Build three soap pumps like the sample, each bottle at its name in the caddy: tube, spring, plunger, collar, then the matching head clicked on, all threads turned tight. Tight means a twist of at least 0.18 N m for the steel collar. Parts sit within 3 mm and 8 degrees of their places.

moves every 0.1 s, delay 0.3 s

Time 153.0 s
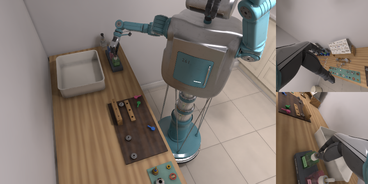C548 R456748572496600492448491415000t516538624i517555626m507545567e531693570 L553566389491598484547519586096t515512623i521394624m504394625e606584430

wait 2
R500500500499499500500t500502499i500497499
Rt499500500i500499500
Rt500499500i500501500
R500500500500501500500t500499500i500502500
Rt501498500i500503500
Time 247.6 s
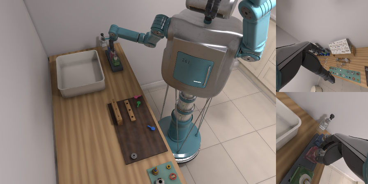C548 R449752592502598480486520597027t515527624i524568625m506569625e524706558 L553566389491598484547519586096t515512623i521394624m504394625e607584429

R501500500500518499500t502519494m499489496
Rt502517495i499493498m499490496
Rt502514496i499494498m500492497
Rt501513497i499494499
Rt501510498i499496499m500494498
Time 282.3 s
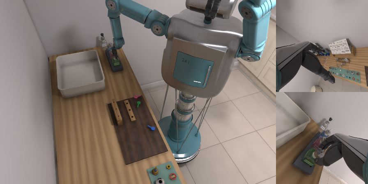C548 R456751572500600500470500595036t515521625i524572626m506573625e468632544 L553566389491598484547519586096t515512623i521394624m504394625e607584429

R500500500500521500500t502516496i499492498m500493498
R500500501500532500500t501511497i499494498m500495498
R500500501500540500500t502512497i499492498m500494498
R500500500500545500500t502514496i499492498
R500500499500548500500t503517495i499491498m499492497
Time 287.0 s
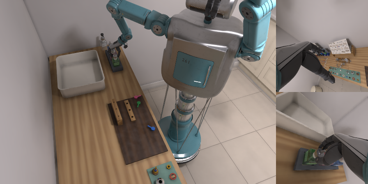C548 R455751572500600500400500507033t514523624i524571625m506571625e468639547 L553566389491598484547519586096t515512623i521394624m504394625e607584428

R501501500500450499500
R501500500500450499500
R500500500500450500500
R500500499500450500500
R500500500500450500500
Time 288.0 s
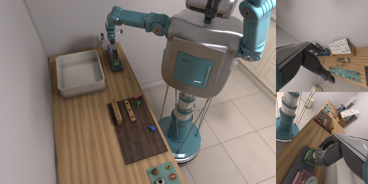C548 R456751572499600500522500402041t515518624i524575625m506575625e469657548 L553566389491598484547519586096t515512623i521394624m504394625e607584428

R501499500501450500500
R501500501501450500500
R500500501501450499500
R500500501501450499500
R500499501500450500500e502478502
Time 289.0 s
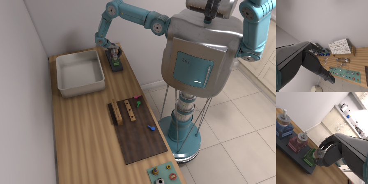C548 R456751572500600499587500549041t515518624i524575625m506575625e468641546 L553566389491598484547519586096t515512623i521394624m504394625e607584429

R500499500500452500500
R500500500500454500500e502493500
R500500501500457500500 Le500500500
R499501500500463500500
R499500499500471500500
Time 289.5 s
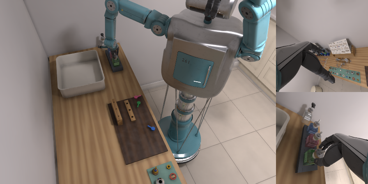C548 R456751572500600500515500599041t515518624i524575625m506575625e467634543 L553566389491598484547519586096t515512623i521394624m504394625e607584429

R499500499500483501500
R499500500
R499501500500499500500
R500500500
Rt500503500i500498500m500498500
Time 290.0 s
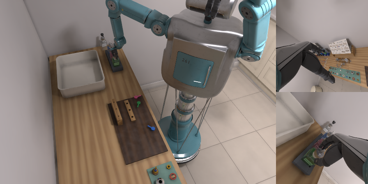C548 R456751572500600500457500590041t515518624i524575625m506575625e468633545 L553566389491598484547519586096t515512623i521394624m504394625e607584429

R500500501500499500500t500505500i500495500m500496500
R500500501t500505500i500495500m500496500
Rt500505500i500495500m500496500
R500500500500502500500t500504500i500496500m500496500
R500500500500510500500t500505499m500498500
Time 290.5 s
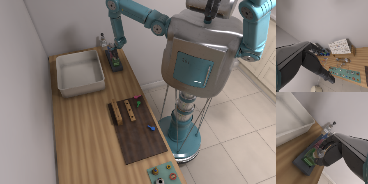C548 R456751572500600500456500590037t515521624i524573625m506573625e468633545 L553566389491598484547519586096t515512623i521394624m504394625e607584429

R500500500500520500500t501512497i499494498m500496498
R499500500500531500500t502517495i498492497m500494497
R500500500500539500500
R500500500500544500500t503519494i498489497m500491497
R500500500500546500500t503522494i499487497m500489497
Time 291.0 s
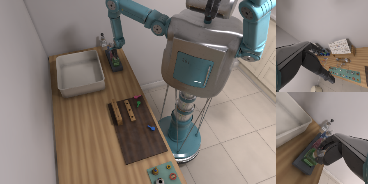C548 R456751572500600500475500597028t515526624i524569625m506569625e468633544 L553566389491598484547519586096t515512623i521394624m504394625e607584429

R501500500500548500500t503523493i498485497m499488497
R501500499500549500500
R501501499500549499500i498487496
R501501499499549500500t503520494i499489497m500491497
R501501499499550500500t503517495i499491497m501493497
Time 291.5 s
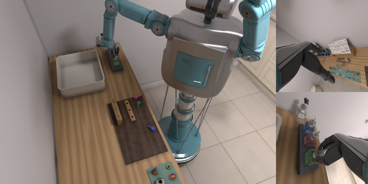C548 R455751572500600500547500588026t515527624i524568625m506568625e467636544 L553566389491598484547519586096t515512623i521394624m504394625e607584429

R500501499500550500500t502514496i499492498m501495498
R500501500500549500500t502513497i498493498
R500501500500549500500t502512497
R500500500500549500500t503514497
R500500500500549500500t503515496i499492498
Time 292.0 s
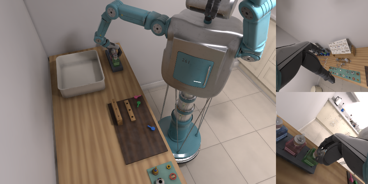C548 R456751572500600500599500517027t515526624i524568625m506568625e467646545 L553566389491598484547519586096t515512623i521394624m504394625e607584429

R500501500500549501500t503516496m500494498
R499501500500549501500i499491498
R500500500500549500500
R500500500500549500500m499493498
R500500500500549501500
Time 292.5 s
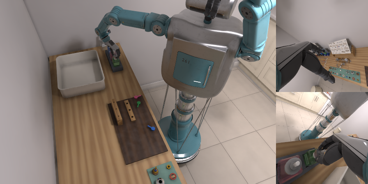C548 R456752572500600500574500433027t515526624i524568625m506568625e468656547 L553566389491598484547519586096t515512623i521394624m504394625e607584429

R500500500500549501500m500494498
R499500500500549500500
R499500500500549500500
R500500500500549501500
R500500500500549501500
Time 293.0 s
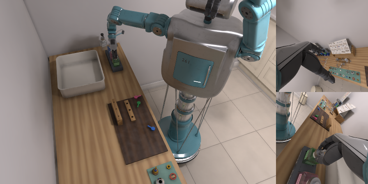C548 R456752572500600500493500400027t515526624i524568625m506567625e469656549 L553566389491598484547519586096t515512623i521394624m504394625e607584429

R499500500500549500500
R499500500500549500500t502515496i499492498e500480499
R500500500500548500500 Le500500500
R500500500500548500500
R500501500500542500500
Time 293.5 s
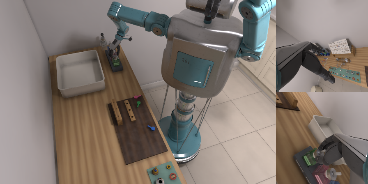C548 R456752572500600500417500445027t515526624i524568625m507568625e468648547 L553566389491598484547519586096t515512623i521394624m504394625e607584429

R500500500500533500500
R500500500500520500500
R500500500500508500500
hold
hold
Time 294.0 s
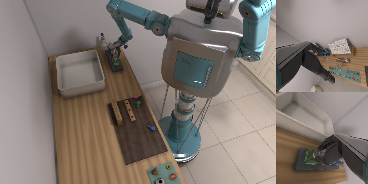C548 R456752572500600500402500521027t515526624i524568625m507568625e468639546 L553566389491598484547519586096t515512623i521394624m504394625e607584429

hold
Rt502514496m499495498
Rt501507499i499496499m500497499
R500500500501497500500t500499500i500501500m501500500
R500500500501489500500m500501500
R499500500500479500500t500499500i500502500m500502500
R499501500500467500500t500499500i500502500m500503500
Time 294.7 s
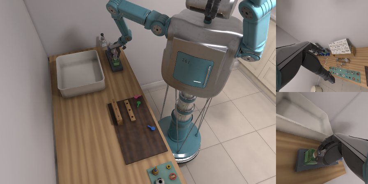C548 R456752572500600500404500528027t515526624i524568625m506568625e468638546 L553566389491598484547519586096t515512623i521394624m504394625e607584429

R500500501500457500500t500497500i500503500m500503500
R500500501500452500500t500495500i500505500m500505500
R500500500500451500500
R501501499500451500500
R501500500500452499500i499501500
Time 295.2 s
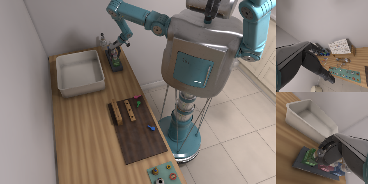C548 R455752572500600501402500481033t516523624i525571625m507571625e468643547 L553566389491598484547519586096t515512623i521394624m504394625e607584429

R501500500500452499500
R501500500500452500500
R500501500500452500500
R500500500500452500500
R500500500500452500500
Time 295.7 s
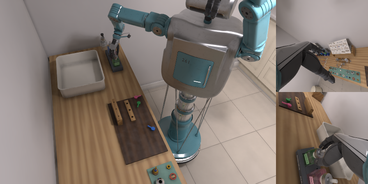C548 R456752572500600500455500411041t515519624i524575625m507575625e468653548 L553566389491598484547519586096t515512623i521394624m504394625e607584429

R500500500500452500500
R500500500500452499500
R500500500500451499500
R500500500500451500500
R500500501501452500500
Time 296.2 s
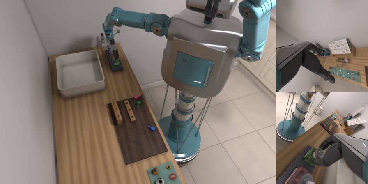C548 R456752572499600500541500409042t515518624i524575625m507575625e469658548 L553566389491598484547519586096t515512623i521394624m504394625e607584429

R501499501501452500500
R501499501501451500500
R500500501500451500500
R500500500500452499500e502480502
R500499501501452500500 Le500500500
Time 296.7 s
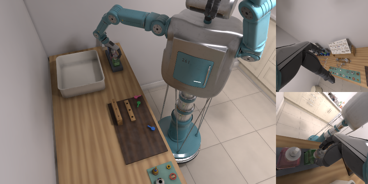C548 R456752572500600499597500476042t515518624i524575625m507575625e467652546 L553566389491598484547519586096t515512623i521394624m504394625e607584429

R500499501501451500500
R500500501501451500500
R499500501501451500500
R500500501501452500500
R500500501500452500500
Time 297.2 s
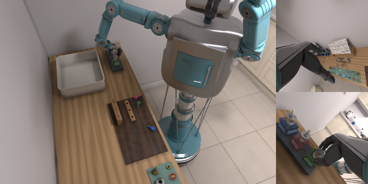C548 R456752572500600499579500561042t515518624i524575625m507575625e468641546 L553566389491598484547519586096t515512623i521394624m504394625e607584429

R500499501500453500500
R500500500500455500500
R499500499500462500500
R499500499500471500500
R499500500500482501500
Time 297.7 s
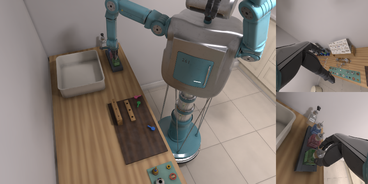C548 R456752572501600500502500600042t515518624i524575625m507575625e467634543 L553566389491598484547519586096t515512623i521394624m504394625e607584429

hold
hold
hold
hold
hold
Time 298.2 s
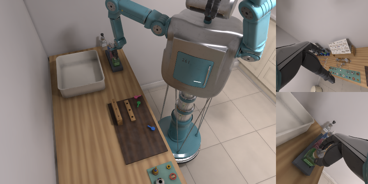C548 R456752572500600500458500591042t515518624i524575625m507575625e468634544 L553566389491598484547519586096t515512623i521394624m504394625e607584429

hold
R500500499500499500500t500505500i500495500m500496500
R501500499
Rt500505500i500495500m500496500
R500500500500502500500t500504500i500495500m500496500
R500500500500511500500t500504500m500496500
R500500500500521500500t500508498i500496499
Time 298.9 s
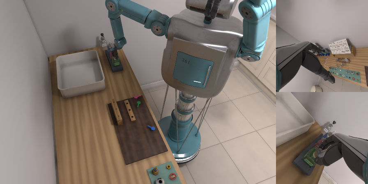C548 R456752572500600501458500591034t516522624i524571625m507572625e468634544 L553566389491598484547519586096t515512623i521394624m504394625e607584429

R500500500500532500500t501516496i499493498m500495498e500500500
R500500500500540500500t502520494i499491497m499493497
R500500500500545500500t503520494i498490497m499492496
R500500501500547499500t504521493i498489496m499491496
R501500499499548499500t504522493m500490496
